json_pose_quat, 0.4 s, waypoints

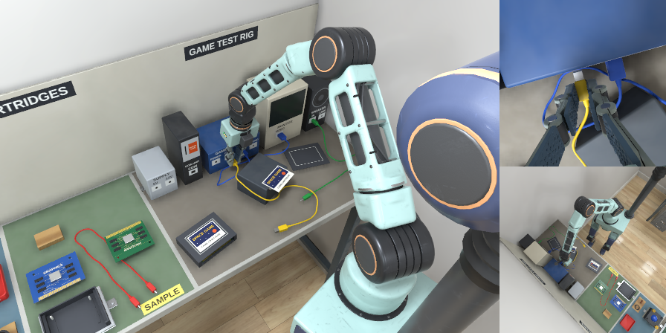R 588 -146 69, 19 -4 -98, -22 -97 0, 15. Base. Camera -37 451 965, 46 -50 -73, -71 -70 3
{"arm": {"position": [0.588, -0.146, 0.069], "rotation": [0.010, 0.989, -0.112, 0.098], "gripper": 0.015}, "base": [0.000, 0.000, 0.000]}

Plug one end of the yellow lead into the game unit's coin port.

{"arm": {"position": [0.610, -0.151, 0.069], "rotation": [0.011, 0.988, -0.111, 0.104], "gripper": 0.000}}
